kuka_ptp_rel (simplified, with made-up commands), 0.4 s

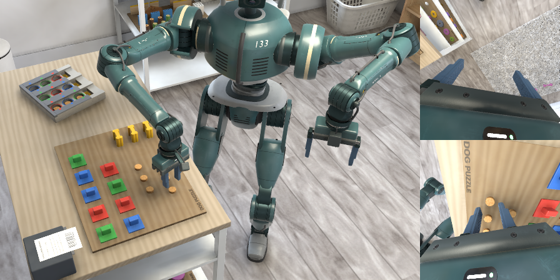R joints 98 29 -110 90 -83 75 -1, 495 -127 910, -1 0 -100, 86 -50 -1, 38. L joints -33 129 36 100 121 -81 30, 441 327 1086, 0 0 -100, 0 100 0, 110. Torso joints 392. Base. Camera 1539 248 2092, -72 -18 -67, -26 97 2

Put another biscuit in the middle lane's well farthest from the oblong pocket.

R: PTP_REL {A1 -0.47, A2 -0.58, A3 -0.08, A4 -0.69, A5 -0.19, A6 -0.27, A7 -0.04}
L: PTP_REL {A1 -0.06, A2 -0.04, A3 -0.02, A4 -0.08, A5 -0.01, A6 0.01, A7 -0.09}
